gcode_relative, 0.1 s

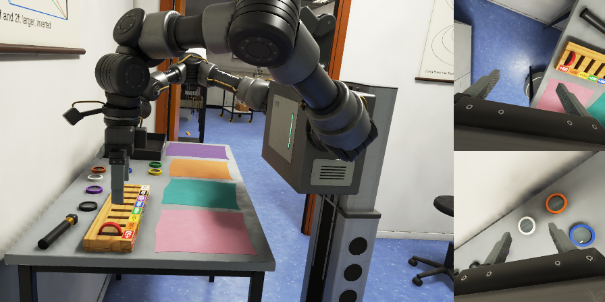R 670 -314 91, 52 -2 -85, -37 -91 -20, 72. L 560 327 212, 0 0 -100, 0 -100 0, 110. Base. Camera 499 1008 464, -19 -95 -25, -98 18 9

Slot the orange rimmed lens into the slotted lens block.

T1 G91 G1 X4.1 Y-16.8 Z-2.1 A-2.5 B-1.7 C2.3 S72.3
